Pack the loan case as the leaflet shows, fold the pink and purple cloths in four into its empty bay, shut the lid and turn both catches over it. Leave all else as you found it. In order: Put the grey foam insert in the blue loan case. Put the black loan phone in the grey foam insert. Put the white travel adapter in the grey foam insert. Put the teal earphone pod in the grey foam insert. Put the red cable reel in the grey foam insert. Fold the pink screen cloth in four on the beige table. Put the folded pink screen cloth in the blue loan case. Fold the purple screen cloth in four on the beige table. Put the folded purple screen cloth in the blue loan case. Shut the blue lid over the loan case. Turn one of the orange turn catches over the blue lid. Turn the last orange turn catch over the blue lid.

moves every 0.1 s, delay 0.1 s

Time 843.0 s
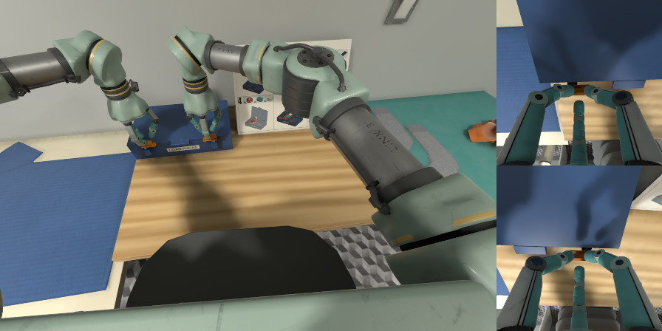C553 R467609363500600500594500466020t500482647i515509647m484509647e527545325 L420609356500600500581500559019t500518647i515491646m485491647e384539296 E496553

R503503500500521500500 L500502500500479500500
R503499500500528501500 L500499500500472500500
R503498500500532501500 L499499501500468500500
R503498501500533500500 L498499501501466500500
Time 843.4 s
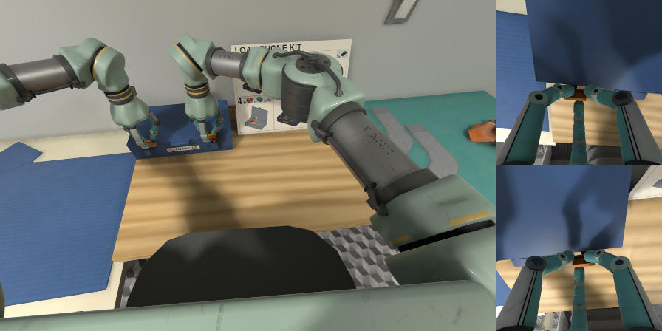C553 R467611364500600500585500448020t500482647i515509647m484509647e527547325 L420611357500600500567500574019t500518647i515491646m485491647e384541297 E496553

R503499501500534500500 L498498501501466500500
R503499501500534500500i500501500 L498498501500466500500
R504499501500535500500 L498498501500466500500m500501500
R505499501500535500500i499503500m501497499 L498499501500465500500i499497500
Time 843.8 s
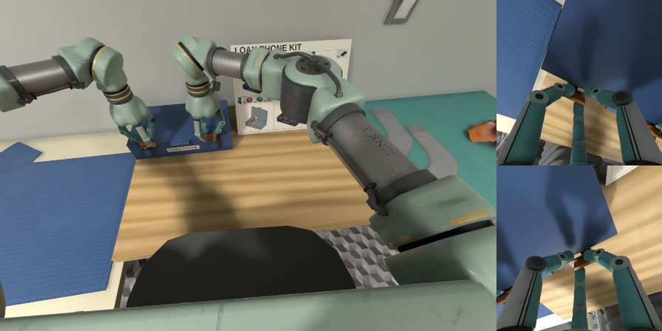C553 R468611365500600500559500419021t500482647i516507646m484511647e527548325 L419611357500600500533500594020t500518647i516493646m484489647e384543296 E496553

R505499501500535500500e498508500 L497499501500465500500i499495501m501504499
R505499501501535500500m502493499 L497499500500465500500m502507498
R505499501501535500500i499506501m502492498 L497499500500465500500m503508498
R505499501500535500500i499507501m503491498 L497499499500465501500i499493501m503509498
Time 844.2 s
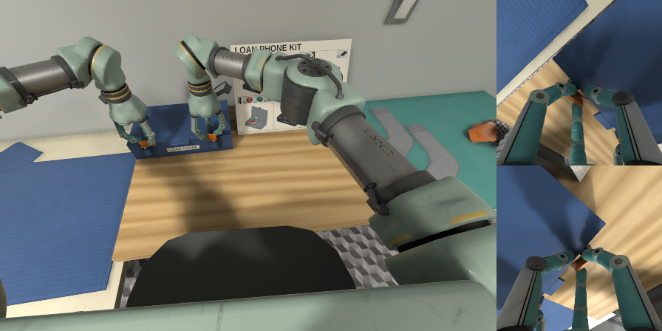C553 R469611365500600500522500402022t500482647i516504646m483514648e527550325 L418611358501600500494500600022t500518647i516495646m483486648e384544296 E496553

R506499500500535500500i499508501m503491498 L496499499500465501500i499492501m503510498
R506499500500535500500m503490498 L496499499500465500500i499491501m504510497
R506499499500534500500i499509501m504490497 L496499499500465500500i499490501m504510497
R506499499500534500500i499510501m504490497 L497498498500465500500i499490501
